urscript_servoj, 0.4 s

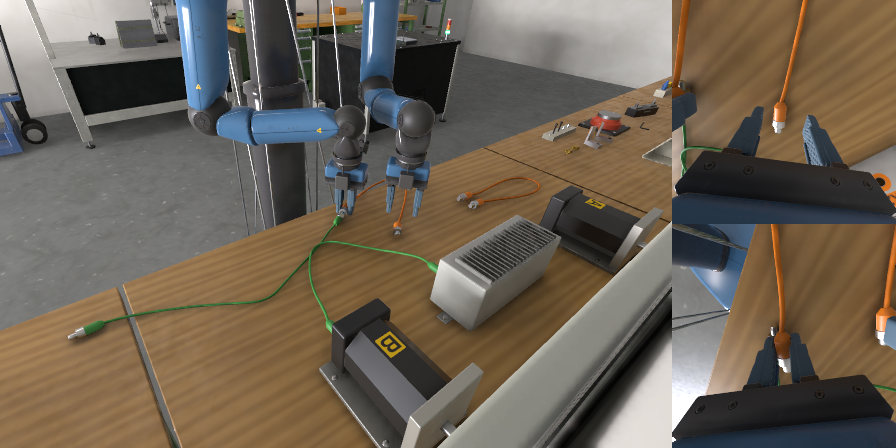R joints -45 -14 112 0 -97 98, 268 -26 41, 0 0 -100, 80 60 0, 20. L joints -27 -4 106 0 -102 -25, 375 69 64, 0 0 -100, 78 63 0, 54. Torso joints 777. Base. Camera 866 -512 546, -64 49 -59, 59 80 2
servoj([-0.7891, -0.2490, 1.9483, 0.0030, -1.6962, 1.7126]) # right
rq_move(202) # right
servoj([-0.4641, -0.0724, 1.8539, -0.0044, -1.7817, -0.4291]) # left
rq_move(110) # left
set_torso([0.777])
set_base([0.000, 0.000, 0.0000])

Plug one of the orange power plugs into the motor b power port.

servoj([-0.7900, -0.2483, 1.9471, 0.0030, -1.6964, 1.7134]) # right
rq_move(255) # right
servoj([-0.4809, -0.0584, 1.8383, -0.0040, -1.7804, -0.3686]) # left
